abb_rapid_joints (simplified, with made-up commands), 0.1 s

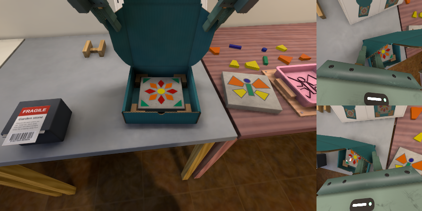R joints 128 37 -94 86 -101 89 0, 634 -145 227, 30 31 -90, 43 -89 -16, 18. L joints 123 35 -88 85 -106 93 0, 636 127 226, 29 -32 -90, -44 -88 17, 19. Torso joints 185. Base. Head 0 52. Camera 214 0 409, 61 0 -79, 0 -100 0
T_ROB_R: MoveAbsJ [127.5,37.1,-94.2,86.0,-101.3,88.9,0.1], v10, fine, tool0;
T_ROB_R: g_MoveTo 18.4;
T_ROB_L: MoveAbsJ [123.2,34.5,-87.9,84.6,-106.3,92.5,-0.2], v10, fine, tool0;
T_ROB_L: g_MoveTo 18.8;
Set_torso [185.2];
Set_base [0.0,0.0,0.0];
Set_head [0.1,52.0];

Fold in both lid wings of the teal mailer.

T_ROB_R: MoveAbsJ [129.8,36.6,-96.3,90.2,-104.4,88.2,13.9], v200, fine, tool0;
T_ROB_R: g_MoveTo 15.5;
T_ROB_L: MoveAbsJ [124.6,33.8,-89.0,88.5,-110.7,93.4,13.5], v200, fine, tool0;
T_ROB_L: g_MoveTo 16.0;
Set_base [0.0,0.1,0.0];
